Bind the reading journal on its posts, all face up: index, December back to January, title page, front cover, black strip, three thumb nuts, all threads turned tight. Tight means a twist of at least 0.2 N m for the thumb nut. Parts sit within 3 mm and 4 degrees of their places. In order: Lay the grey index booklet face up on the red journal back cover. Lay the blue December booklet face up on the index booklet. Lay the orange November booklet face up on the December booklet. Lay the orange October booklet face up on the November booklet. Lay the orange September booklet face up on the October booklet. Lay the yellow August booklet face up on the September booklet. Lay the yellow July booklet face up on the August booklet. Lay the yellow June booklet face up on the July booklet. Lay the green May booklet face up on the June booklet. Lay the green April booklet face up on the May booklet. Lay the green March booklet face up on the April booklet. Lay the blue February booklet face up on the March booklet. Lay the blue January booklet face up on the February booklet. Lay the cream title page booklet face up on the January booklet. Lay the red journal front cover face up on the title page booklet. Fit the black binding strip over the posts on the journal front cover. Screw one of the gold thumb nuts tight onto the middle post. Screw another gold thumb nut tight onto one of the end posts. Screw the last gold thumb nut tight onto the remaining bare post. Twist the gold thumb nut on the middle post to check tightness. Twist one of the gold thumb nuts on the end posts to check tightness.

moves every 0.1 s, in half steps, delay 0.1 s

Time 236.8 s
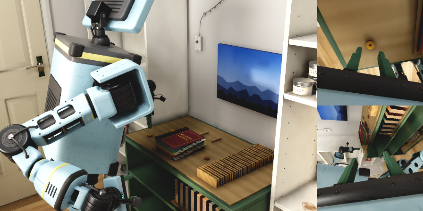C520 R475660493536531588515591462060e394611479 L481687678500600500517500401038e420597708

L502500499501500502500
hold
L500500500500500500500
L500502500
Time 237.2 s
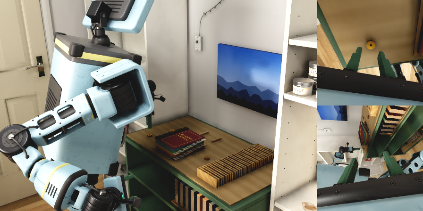C520 R475660493536531588515591462060e394611479 L481687678500600500517500402038e421597708

L499520496
L498540494
L499554496
L500556500
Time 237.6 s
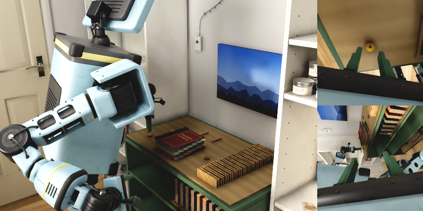C520 R475660493536531588515591462060e394611479 L481696677500600500517500401038e423600707

L500542500
L502524499500500500462
L500508500
L500502500
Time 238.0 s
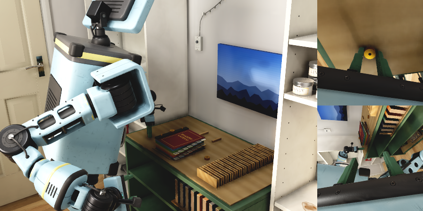C520 R475660493536531588515591462060e394611479 L481701677499600500517500401024e425603706

hold
L500498500
L502482499
L508462498500494500500
L527448487500466500500
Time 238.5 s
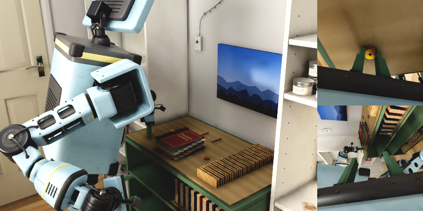C520 R475660493536531588515591462060e394611479 L482698677500600500518500402023e424601707

L549446476500436500500e533486498
L564448469500420500500e550490493
L569454468500416500500e557496488
L569458468500418500500e560500485
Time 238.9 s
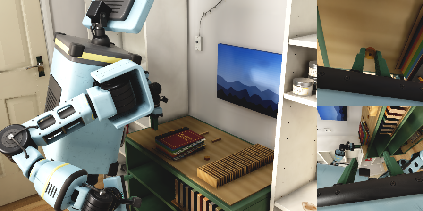C520 R475660493536531588515591462060e394611479 L493687672500600500562500421023e433600705

L571460467500420500500e562500483
L575466466500418500500e564502478
L576476463500418500500e568504470
L578488463500416500500
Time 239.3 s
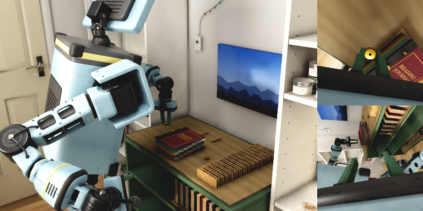C520 R475660493536531588515591462060e394611479 L511679664500600500598500479023e448600700

L576496463500418500500
L568504468500418500500
L557504474500424500500
L531504484499452498500
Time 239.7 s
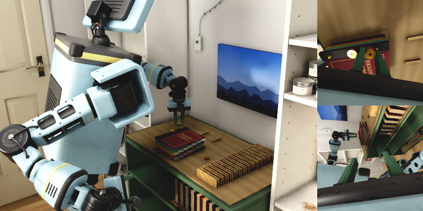C520 R475660493536531588515591462060e394611479 L526679657499600500592501539023e461604692

L509502495
hold
L501498502500500500500
hold
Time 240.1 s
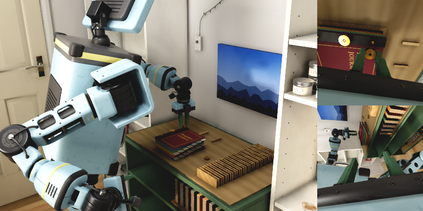C520 R475660493536531588515591462060e394611479 L527679656501600500589500545023e461604691

L501500502
L494502514
L489504526
L490506520
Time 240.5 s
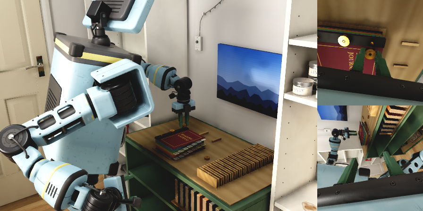C520 R475660493536531588515591462060e394611479 L526679659500600500589500545023e460604693

L496508508
L499510503
L500512500
L500514500
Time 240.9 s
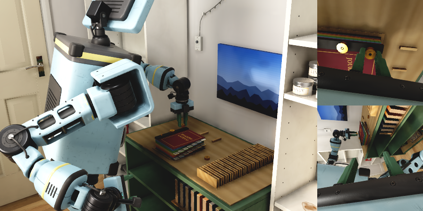C520 R475660493536531588515591462060e394611479 L525681661500600500589500545023e459605693

L500514500
L500510500
hold
hold
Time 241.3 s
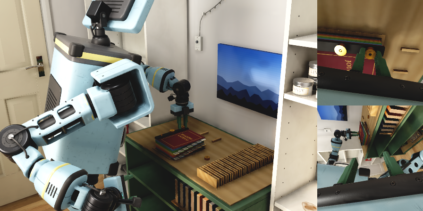C520 R475660493536531588515591462060e394611479 L525683660500600500589500545023e459606692

L500502500500548500500e504490501
L500502500500594500500
L500502500499612498500
L502502499499614498500
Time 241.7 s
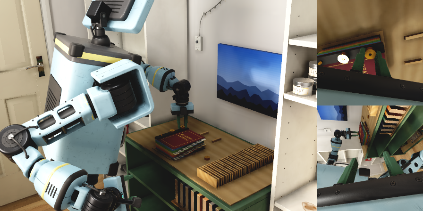C520 R475660493536531588515591462060e394611479 L525683660500600499600500492023e460604693

L502502499501616497500
L503502501501614497500e504488501
L503502501499614498500
L502502499499616498500
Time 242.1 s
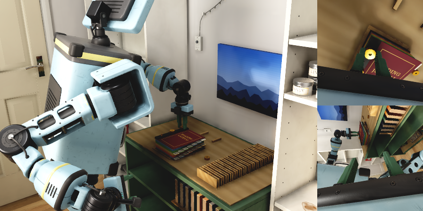C520 R475660493536531588515591462060e394611479 L525683661500600500550500413023e461602693

L502500499499614498500
L504500499499614498500
L504500499499616498500e504488499
L504500499499614498500
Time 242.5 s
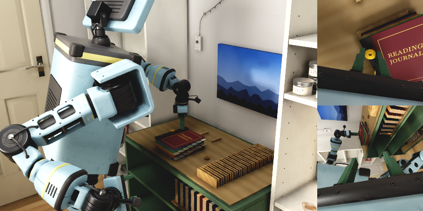C520 R475660493536531588515591462060e394611479 L525683661500600500466500406023e461601692

L504500499499614498500
L504500499499616498500
L503500497499616498500
L503500497499614498500e504490499
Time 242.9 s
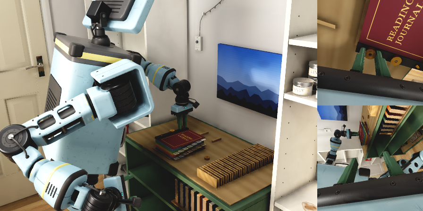C520 R475660493536531588515591462060e394611479 L525683661500600501411500454023e462600692

L503500497497614499500
L501500497497614499500
L501500497499616498500
L501500497499614498500
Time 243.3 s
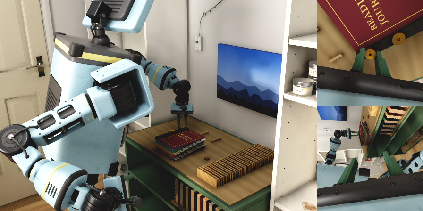C520 R475660493536531588515591462060e394611479 L525683661500600500412500547023e462598692

L501500497499614498500e504492499
L501500497499614498500
L501500497499614498500
L501500497500614500500
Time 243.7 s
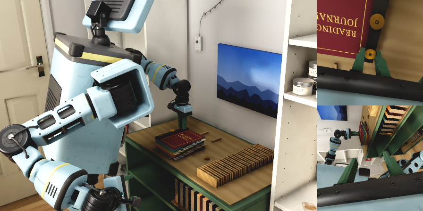C520 R475660493536531588515591462060e394611479 L525683661500600500467500594023e463597692

L499500498500616500500
L499500498499606498500
L500500500500566500500e502492499
hold
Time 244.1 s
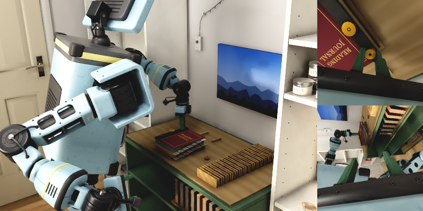C520 R475660493536531588515591462060e394611479 L525684661500600500537500593023e463596692

hold
hold
L500498500500472500510
L499498498500442500500
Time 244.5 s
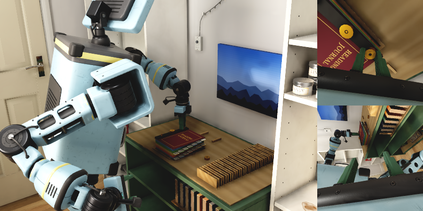C520 R475660493536531588515591462060e394611479 L526683661500600500525500597032e463596692

L499498498500414500500
L500500500500394500500
L501500502500384500500
L499500503498384501500e500500500
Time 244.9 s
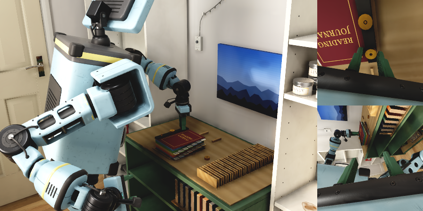C520 R475660493536531588515591462060e394611479 L526683660500600500458500591033e463598692

L498500501498386501500
L500500500500384500500
L499502498501384502500
L500500500500386500500
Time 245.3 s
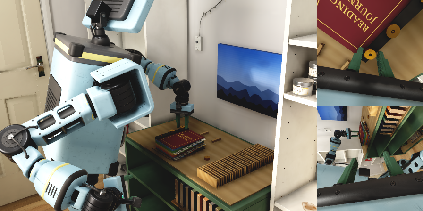C520 R475660493536531588515591462060e394611479 L525683660500600500401500516033e462598692

L500500500500384500500
L500500500500384500500e501502502
L500500500500384500500
L500500500500386500500
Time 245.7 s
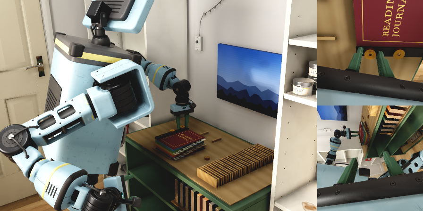C520 R475660493536531588515591462060e394611479 L525683660500600500417500443033e462600692

L500498500500384500500
L500500500500384500500
L500500500500384500500e499502498
L500500500500386500500
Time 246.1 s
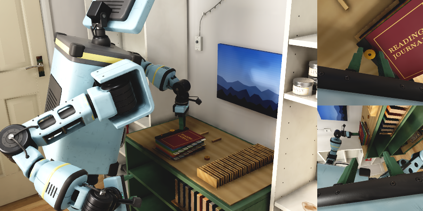C520 R475660493536531588515591462060e394611479 L525683661500600500501500400033e461601692

L500500500500384500500
L498502501501384502500
L500500500500384500500
L502500499500384500500e498504501
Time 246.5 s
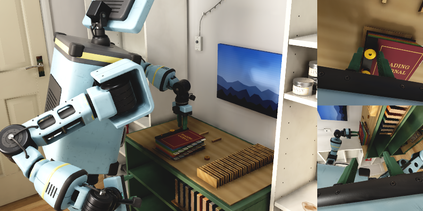C520 R475660493536531588515591462060e394611479 L525683661500600500570500428033e460603692

L500500500500384500500
L500500500500384500500
L498500501500384500500
L500500500500384500500e498506501
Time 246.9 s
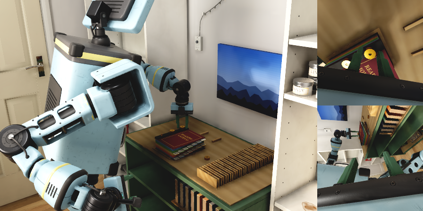C520 R475660493536531588515591462060e394611479 L525683661500600500598500517033e460605693

L500500500500382500500
L500500500498390501500
L500500500498434501500
L500502500501476502500
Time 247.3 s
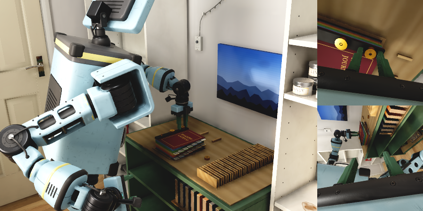C520 R475660493536531588515591462060e394611479 L525683661500600500569500572033e459606693

hold
L500500500500500500500
L500500500499508498467
L500500500500548500500
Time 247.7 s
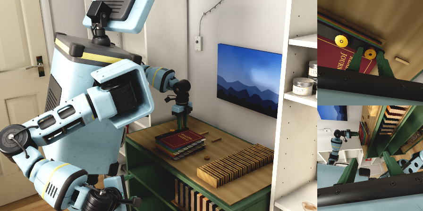C520 R475660493536531588515591462060e394611479 L525683661500600500574500568025e459606693

L500500500500588500500e504488501
L500500500500606500500
L500500500500610500500
L500500500500612500500
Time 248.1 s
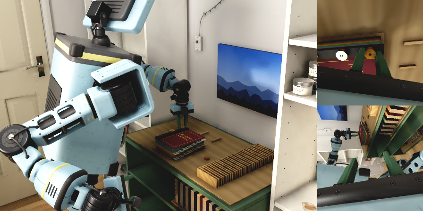C520 R475660493536531588515591462060e394611479 L525683661500600500600500505025e460604693

L500500500500612500500
L500500500500612500500e504486501
L500498500499612498500
L502498499499612498500
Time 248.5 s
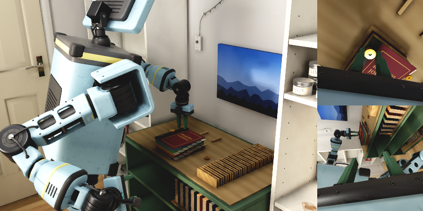C520 R475660493536531588515591462060e394611479 L525683661500600500571500429025e461602693

L502498499500612500500
L502498499499612498500
L502498499499612498500e502488499
L502498499500610500500
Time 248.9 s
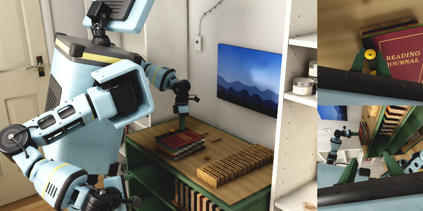C520 R475660493536531588515591462060e394611479 L525683661500600500483500401025e461601692

L501498497500610500500
L501498497500612500500
L501498497498612501500
L501498497498612501500e503490501
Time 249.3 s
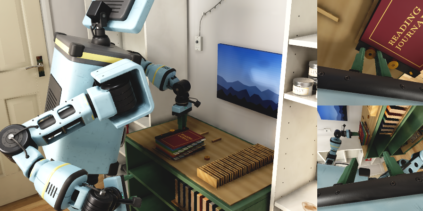C520 R475660493536531588515591462060e394611479 L525683661500600501421500438025e462600692

L501498497497612499500
L501498497498612501500
L501498497500612500500
L501498497500612500500
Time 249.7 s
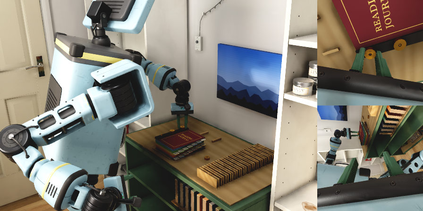C520 R475660493536531588515591462060e394611479 L525683661500600500401500517025e462599692

L501498497500612500500e504490499
L501498497500612500500
L499498498500612500500
L499498498500614500500
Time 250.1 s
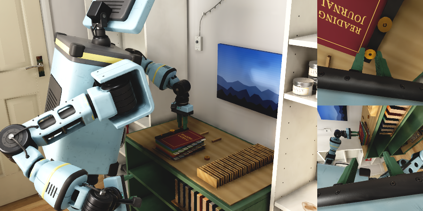C520 R475660493536531588515591462060e394611479 L525683661500600500456500590025e463597692

L499498498500612500500
L499498498500612500500e503490497
L499498498500606500500
L499498498500566500500
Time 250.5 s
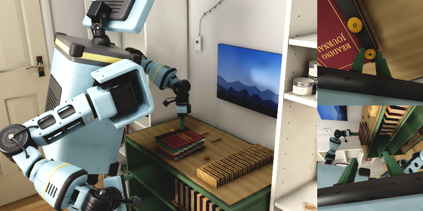C520 R475660493536531588515591462060e394611479 L525683661500600500532500595025e463596692

hold
hold
L499498498500500500500
L499498498500496500510
L499498498500472500508
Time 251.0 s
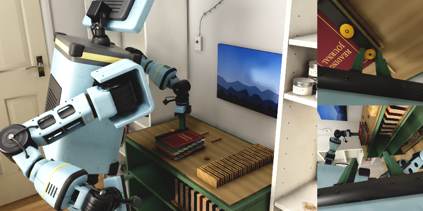C520 R475660493536531588515591462060e394611479 L525683661500600500535500594029e463596692

L500500500500444500500
L501502502500416500500
L501502502500394500500
L498500501500386500500e501500502
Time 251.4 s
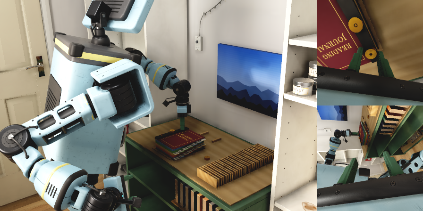C520 R475660493536531588515591462060e394611479 L526683660500600500477500597033e463597692

L498500501500386500500
L500500500498384501500
L501498502498384501500
L500500500500386500500
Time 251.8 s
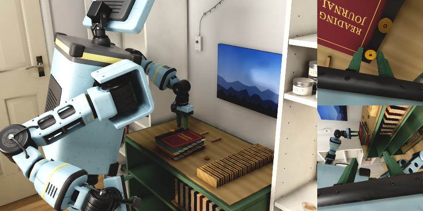C520 R475660493536531588515591462060e394611479 L525683660500600500416500555033e462598692

L500500500500384500500e499502498
L500500500500384500500
L500500500500386500500
L497504499501384502500
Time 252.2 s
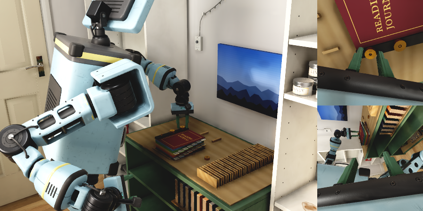C520 R475660493536531588515591462060e394611479 L525683660500600500408500462033e462599692

L500500500500384500500
L500500500500384500500e499502503
L500498500500384500500
L502498499500384500500
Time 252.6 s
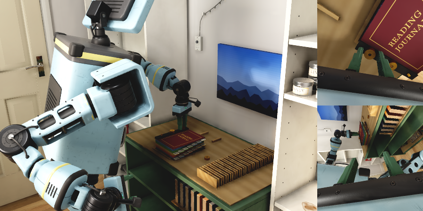C520 R475660493536531588515591462060e394611479 L525684661500600500460500408033e461601692

L500498500500386500500
L498502501500386500500
L500502500500386500500e499502498
L500500500501386502500
